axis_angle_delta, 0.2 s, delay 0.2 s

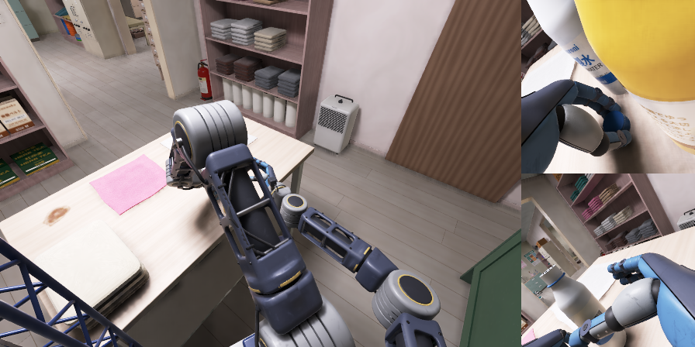R 327 641 838, -65 75 -6, 76 66 0, 81, tips 13 -10 103, 18 89 104, 3 90 105, -11 90 102. L 224 675 740, 15 -14 -98, -68 -73 0, 22, tips 13 -20 104, 21 -54 105, 6 -56 105, -9 -34 51. Camera 97 76 1397, 32 65 -69, 90 -44 0

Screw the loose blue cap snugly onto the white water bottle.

right position: 0.1 0.2 -0.2
left position: -0.4 0.3 3.6; rotation: -0.07 0.07 1.00 1.7; gripper: 0.7; thumb: 0.3 -2.7 -1.0; index: -0.3 1.3 -0.5; middle: -0.1 1.5 -0.6; ring: 0.0 0.0 -0.2
